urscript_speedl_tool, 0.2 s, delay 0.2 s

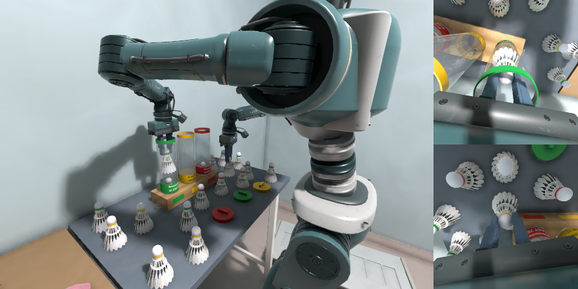R 56 341 899, -2 100 -1, -40 -2 -91, 24. L -198 243 723, 0 100 0, -60 -1 -80, 24. Base. Camera 461, 0 29 96, 100 0 0

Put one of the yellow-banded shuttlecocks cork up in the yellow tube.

speedl(in_tool([0.016, 0.023, -0.191, 0.00, 0.00, 0.00]), a=5) # right
rq_move(206) # right
speedl(in_tool([-0.001, -0.001, -0.035, 0.00, 0.00, 0.00]), a=5) # left
rq_move(164) # left
set_base([0.000, 0.000, 0.00])
